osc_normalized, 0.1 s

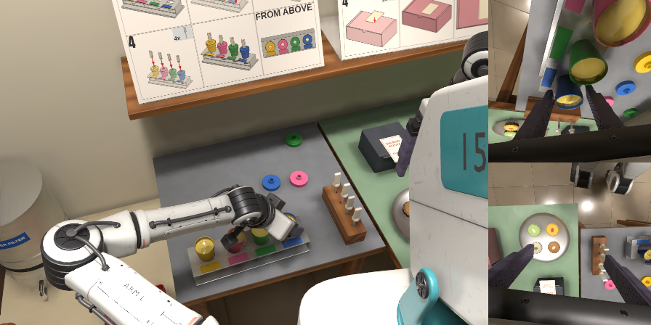R 422 -177 285, 0 0 -100, 0 100 0, 128. L 453 110 79, 35 -41 -84, 76 65 0, 58. Base. Camera -87 225 932, 66 -2 -75, -9 -99 -5

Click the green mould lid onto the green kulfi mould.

[0.000, 0.000, 0.000, 0.000, 0.000, 0.000, -1.00, 0.000, 0.000, 0.000, 0.000, 0.000, 0.000, 0.10, 0.000, 0.000, 0.000]
